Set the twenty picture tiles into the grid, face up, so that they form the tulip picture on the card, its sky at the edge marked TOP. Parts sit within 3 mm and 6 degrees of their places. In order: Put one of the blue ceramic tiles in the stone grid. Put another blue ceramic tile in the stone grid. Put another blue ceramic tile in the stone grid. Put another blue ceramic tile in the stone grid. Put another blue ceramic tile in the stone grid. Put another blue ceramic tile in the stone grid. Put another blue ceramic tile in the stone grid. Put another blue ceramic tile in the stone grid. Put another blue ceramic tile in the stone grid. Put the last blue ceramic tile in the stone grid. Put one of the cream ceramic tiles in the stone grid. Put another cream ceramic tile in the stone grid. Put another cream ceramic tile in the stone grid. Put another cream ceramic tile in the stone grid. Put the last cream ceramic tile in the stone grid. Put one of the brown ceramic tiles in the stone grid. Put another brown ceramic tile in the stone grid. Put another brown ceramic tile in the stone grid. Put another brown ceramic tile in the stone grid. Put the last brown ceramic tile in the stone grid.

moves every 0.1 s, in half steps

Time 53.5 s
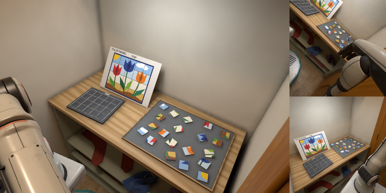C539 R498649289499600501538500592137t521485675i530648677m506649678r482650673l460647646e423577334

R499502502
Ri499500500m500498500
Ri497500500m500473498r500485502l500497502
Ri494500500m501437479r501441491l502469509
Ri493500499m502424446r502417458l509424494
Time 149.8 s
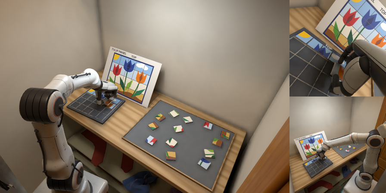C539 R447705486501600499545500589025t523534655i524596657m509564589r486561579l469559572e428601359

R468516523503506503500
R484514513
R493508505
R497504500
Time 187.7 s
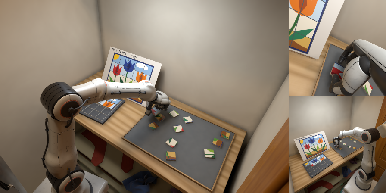C539 R520704468493599508567499575025t524533655i524595657m509564589r485561580l469559572e440603366

R398502532500452503500
R398500532501452506500
R397500534501452506500
R398500532502454504500
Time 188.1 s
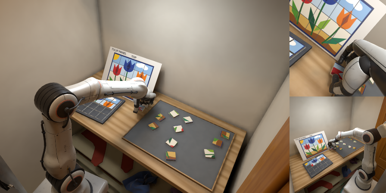C539 R500704474491599504540500592025t524533655i524595657m509564589r485561580l469559572e437602365

R399502534502454504500
R398500535501454506500
R397500537501452506500
R401500535502454504500i502491496
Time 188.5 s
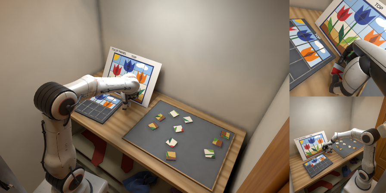C539 R475704482489599500501500600025t524533655i524595657m509564589r485561580l469559572e436602367

R398502535500454503500
R397500537500452503500
R397502537499452504500
R398500538501454506500
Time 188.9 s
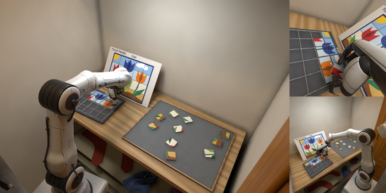C539 R453704489490599495466501594026t524533656i525595656m509564589r485561580l469559572e437604374

R397500540502454504500
R400500539500454503500
R399502541500454503500
R400502539502454504500
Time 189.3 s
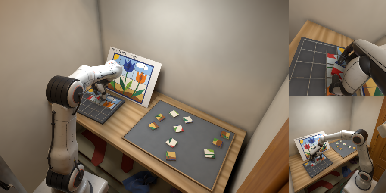C539 R431704497493599492435502576026t524533656i525595656m509564589r485561580l469559572e436607385

R407502537501458506500
R414504535499460504500
R431508526500470503500
R449514520500478503500
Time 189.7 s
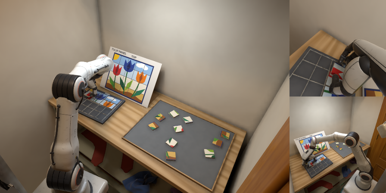C539 R413705504495599489416501555026t524533656i525595656m509564589r485561580l469559572e434613398

R469514513500486503500
R484514507500492503500
R493506502
hold
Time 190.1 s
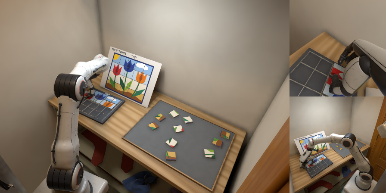C539 R408707506494599489412500548026t524533656i525595656m509564589r485561580l469559572e433616403

R501500498
hold
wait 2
R501500498
hold
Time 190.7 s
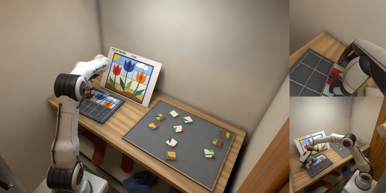C539 R408707506494599489412500548026t524533656i525595656m509564589r485561580l469559572e433616402

hold
hold
R500506500496494502500
R502512501495490503500
R502514501495494503500
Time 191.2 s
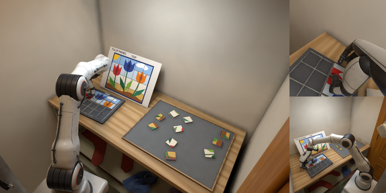C539 R408709506493599487411500545026t524533656i525595656m509564589r485561580l469559572e434618405

R500512500495498503500
R500510500
R500508500
hold
